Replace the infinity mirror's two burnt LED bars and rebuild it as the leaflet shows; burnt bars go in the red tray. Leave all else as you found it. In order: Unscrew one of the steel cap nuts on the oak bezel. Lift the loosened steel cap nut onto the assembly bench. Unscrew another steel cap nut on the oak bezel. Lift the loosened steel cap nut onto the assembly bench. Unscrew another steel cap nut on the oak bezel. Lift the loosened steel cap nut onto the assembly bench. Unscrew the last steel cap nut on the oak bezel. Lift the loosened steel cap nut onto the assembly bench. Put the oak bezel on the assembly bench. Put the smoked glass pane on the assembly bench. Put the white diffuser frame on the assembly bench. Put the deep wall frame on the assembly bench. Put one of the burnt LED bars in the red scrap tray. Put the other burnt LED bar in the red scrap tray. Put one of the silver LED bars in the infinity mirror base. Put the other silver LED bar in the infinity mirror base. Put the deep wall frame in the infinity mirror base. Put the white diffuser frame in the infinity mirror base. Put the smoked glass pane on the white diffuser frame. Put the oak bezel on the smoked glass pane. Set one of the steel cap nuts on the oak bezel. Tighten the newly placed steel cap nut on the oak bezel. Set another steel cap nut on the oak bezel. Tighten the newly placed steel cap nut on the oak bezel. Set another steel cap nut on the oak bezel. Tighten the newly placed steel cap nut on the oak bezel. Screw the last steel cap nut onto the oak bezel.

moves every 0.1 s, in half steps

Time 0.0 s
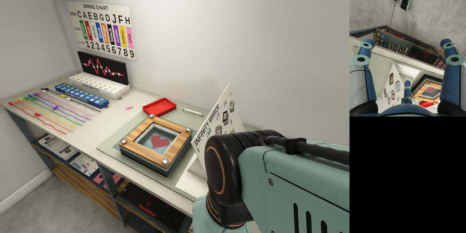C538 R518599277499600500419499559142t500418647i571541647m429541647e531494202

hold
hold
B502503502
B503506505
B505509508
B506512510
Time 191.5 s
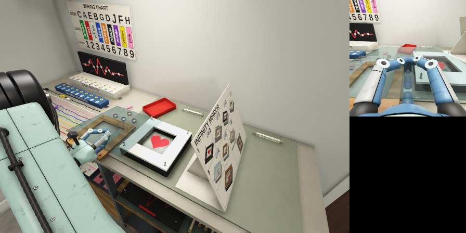C538 R431614371546496589579548461000t500495643i504504643m490506645e436537301

R397506503504496495500
R399508502506496495500
R399512502
R402522500503500497500
R409536498501502496500
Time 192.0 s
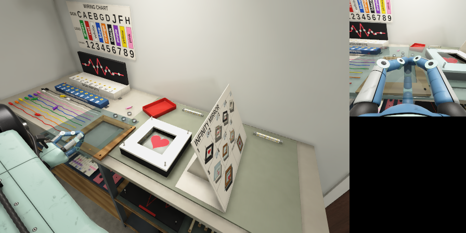C538 R404618371546494589580546462000t500495643i504504643m490506644e423550296

R424550496501502498500
R443560496
R467558499501500498500
R487552500
R500540500
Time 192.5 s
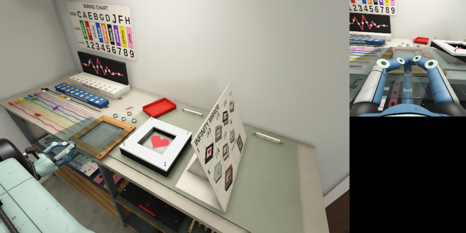C538 R393633371547495588580545460000t500495643i504504643m490506645e414569294

R502528501
R502514501
hold
hold
hold
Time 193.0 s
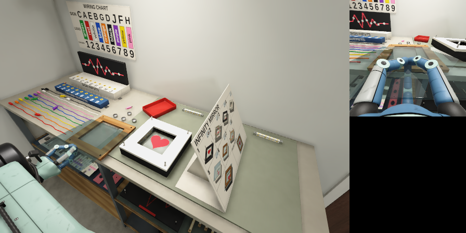C538 R393637371547495588580545460000t500495643i504504643m490506644e414573295

R498500499494502505500t500512492i484489487m521488485
R494500498491502508500t500502498i494495496m511493494
R495506496492500506500t500492502i506503502m499500500
R499514498493500504500t500489503i511506504m495503502
R501520498495502503500t500491503m495504502
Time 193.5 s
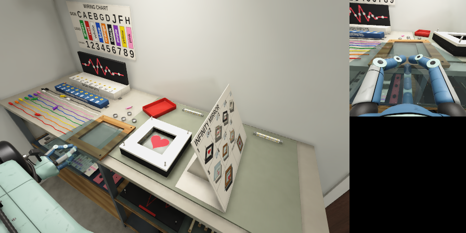C538 R392639370548503588577546456015t500485646i511507645m483509647e414571294

R501522498495502503500m497502501
R501522498495500503500m502499499
R500518500495500503500m505497498
R502514501m504498499
hold
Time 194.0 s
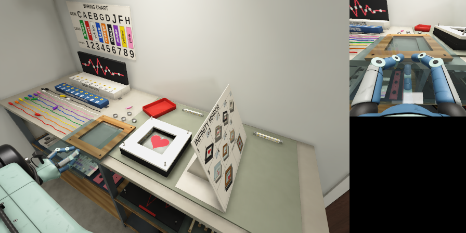C538 R393644370548507587576546454020t500482647i515509647m484509647e414573294

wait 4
R500502500
hold
hold
hold
R489500482t500488500i510506500m490505500
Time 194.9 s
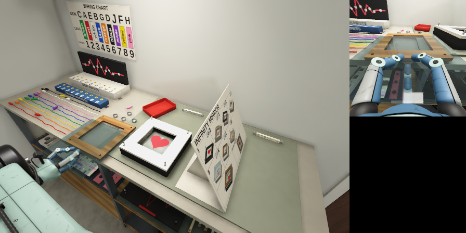C538 R393644370548507587576546454020t500482647i515509647m484509647e414574294

R478500462499498502500t500477500i520512500m480511500
R470500445t500472500i525514500m475514500
R466500438
R462502432
R461498428501500498500
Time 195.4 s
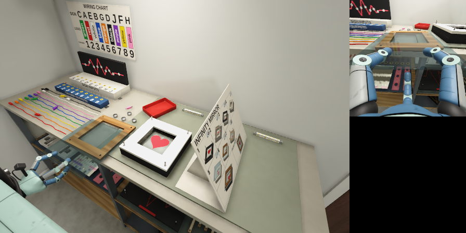C538 R384645355547508588576546455078t500453647i541523647m459523647e409574286

R463480433494490492500
R470462447486478483500
R487440473475466472500
R506432500468458461500
R518438516464454452500
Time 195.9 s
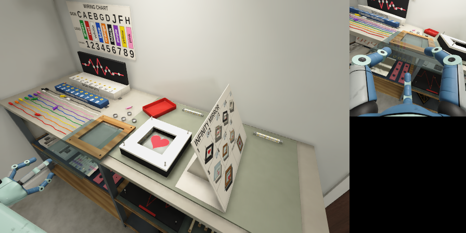C538 R378633345527516595593522470080t500452647i542524647m458524647e411553279

R525454522463452449500
R524470526465452448500
R525480528470450447500
R525490528472448448500
R528496525474448448500
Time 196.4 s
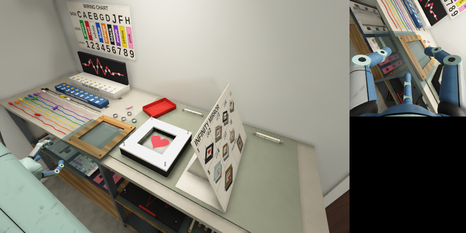C538 R384626352495539592594471518080t500452647i542524647m458524647e431528284

R531500524477446450500
R533500522479442450500
R536500521483438451500
R537500517487438452500
R540500512489436453500
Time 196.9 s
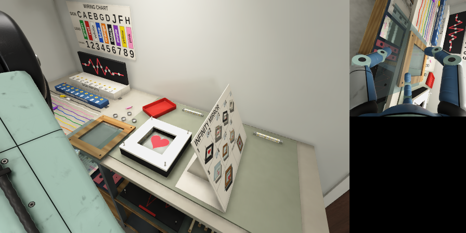C538 R393627357473561574548442566081t500452647i542524647m458524647e450515289

R541500510490436455500
R545498509492436456500
R548496508493434458500
R551496505495432459500
R553496503495430459500
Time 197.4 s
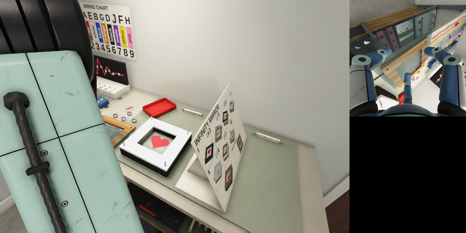C538 R405627358463579549475441576081t500452647i542524647m458524647e465509290

R556494502497432462500
R562494504496432463500
R567494507494432463500
R568492510494430463500
R573490515494430465500
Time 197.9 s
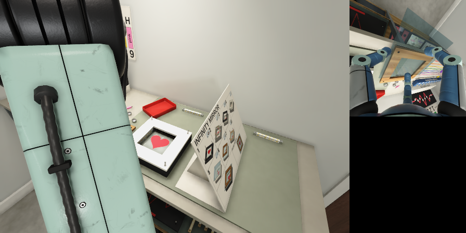C538 R422625358469592523416462540081t500452647i542524647m458524647e473507291

R575486522494432465500
R581482536492432464500
R583480550491436466500
R582482562493446469500
R573488563493458473500
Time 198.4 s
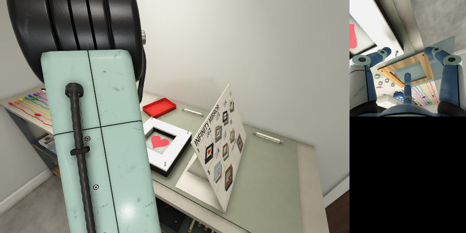C538 R445620369491600504402492483081t500452647i542524647m458524647e476511298

R552506544495476482500
R529522523497490491500
R510520509
R501508502499500498500
hold
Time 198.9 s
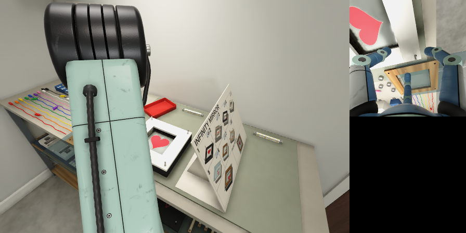C538 R453622375500600500404500472081t500452647i542524647m458524647e476516305

hold
R499512498
R497524495502500501500
R497534497
R499538498
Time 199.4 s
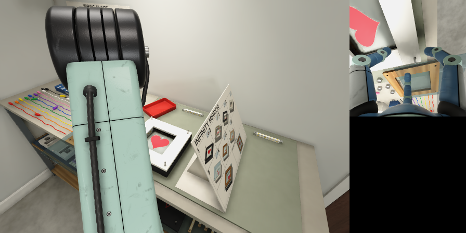C538 R452627374500600500404500472081t500452647i542524647m458524647e476517306

R498538499
R500530500
R501518498
hold
R500500500
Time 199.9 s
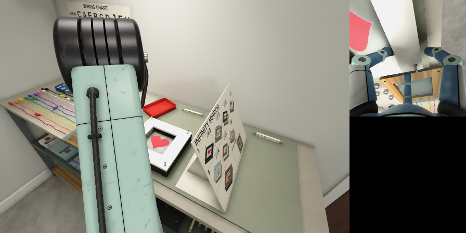C538 R452633374500600500404500472081t500452647i542524647m458524647e475520308

hold
Rt500505500i496498500m504498500
hold
Rt500505500i496498500m505498500
Rt500505500i496497500m505498500
Rt500506500i496497500m505497500
Rt500500499i495497500m505497500
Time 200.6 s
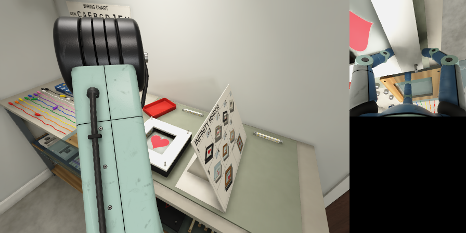C538 R452633374500600500404500472067t500458647i536521647m464521647e475520308

Ri495498500m505497500
Rt500503499i498500499m501499499
Rt500518496i481490494m519489493
Rt500532490i465480483m535480482
Rt500539483i456474472m545474471
hold
Rm543474472
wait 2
R500496500
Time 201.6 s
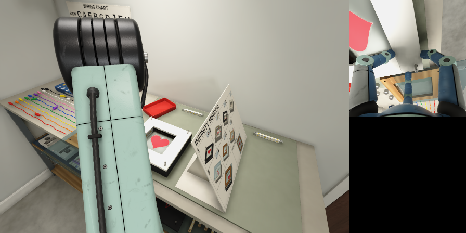C538 R452633374500600500404500472059t500462646i532520646m468520646e475520308

R500490500501498498500
R500482500
R498474499501500498500
R500468500
R499466502
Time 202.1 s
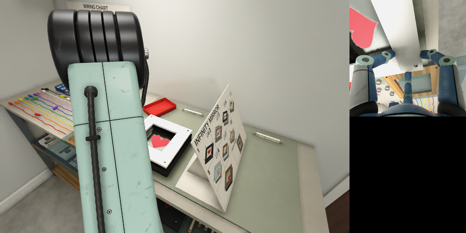C538 R452627374500600501404501472059t500461646i531519646m468519646e475518306

R499466502
R498470499
R498480499
R500492500
R502498501
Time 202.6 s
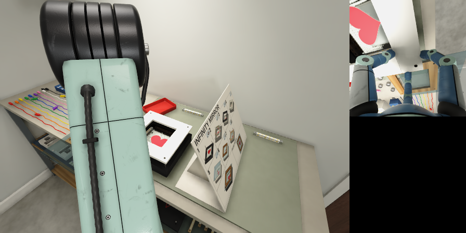C538 R452622374500600501404501472059t500461646i531519646m468519646e476516304

hold
R500498500501500496500i459474474
hold
R496492499501492498500
R492480500501480498500
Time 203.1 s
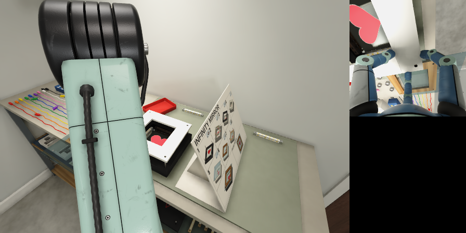C538 R452621374501600501405501468059t500461646i531519646m469519646e476515304

R480476503499472498500
R464480502499466498500
R453488505501462498500
R451494504501460496500
R453496505501458498500
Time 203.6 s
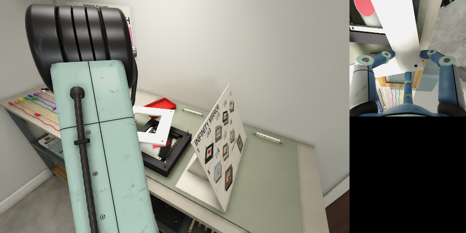C538 R441617375502600501422502438059t500462646i531519646m469519646e472516304

R455498503501458498500
R458500502501460498500
R460502503501460498500
R460504501501458498500
R460504501501458498500
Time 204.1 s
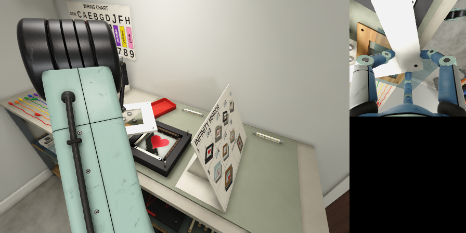C538 R430618376503600501452502412059t500461646i532519646m469519646e466520306

R462502503501458498500
R462506501501458498500
R465510500501460498500
R467516499501460498500
R474524496500460500500
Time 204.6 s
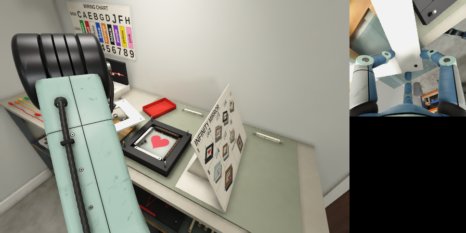C538 R420621376503600501489502401059t500461646i532519646m469519646e461525308

R481532492500460500500
R489540488501460498500
R498548487501460498500
R503552488500466500500
R504548493502474501500
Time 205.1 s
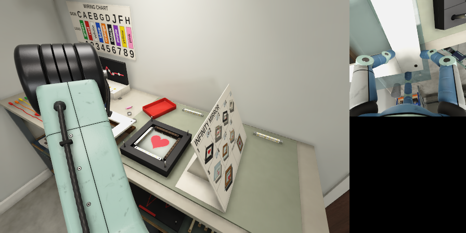C538 R418634373504600501525500403059t500461646i532519646m469520646e458528310

R502532494502484501500
R501512496
hold
hold
hold
R502506501503500503500t500538482i459473474m542474473
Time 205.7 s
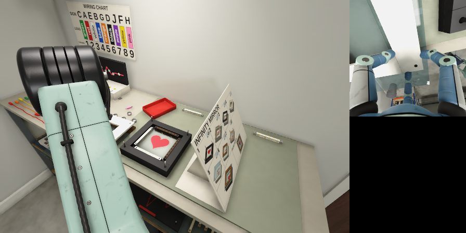C538 R419637372504600501529500404059t500461646i532519646m469519646e457529310

R504514499505500506500
R502514499
R500510500
R499506502
hold
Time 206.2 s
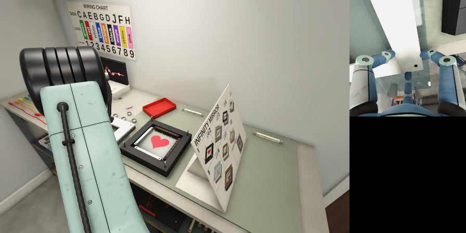C538 R419640372502600503529502404059t500462646i532519646m469520646e458530311

R500500500
hold
R500502500500500500500t500530489i467479484m534479483
R500502500500502500500t500511498i488492497m512492497
Rt500499500i501500500m499500500
R500500500502502501500t500497500i502501500m498502500
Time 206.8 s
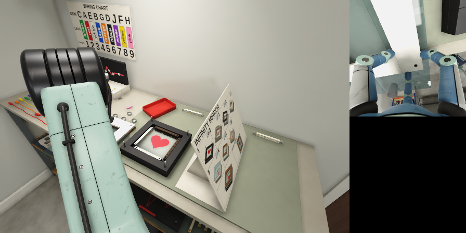C538 R419640372502600502528501404062t500460647i533519646m468520646e457530311

Rt500496499i503502500m496502500
Rt500491499i509505500m490505500
Rt500491500i510506500m489505500
Rt500496501i510506501m490505501
R500496500t500510501i493496501m507495501
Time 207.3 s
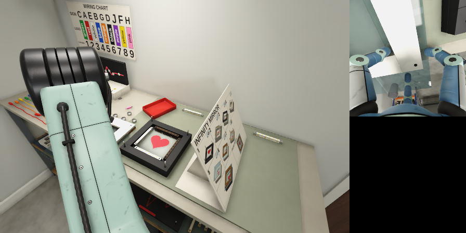C538 R419640372502600502528502404084t500450646i543525646m457525646e458530311

R500478500t500512500
R504456499502514499500t500512500i490494500m510494500
R517442499504548495500t500505500
R533436501507578490500t500505500i495497500m505497500
R549440502512590489500t500502499i498498499m503498499
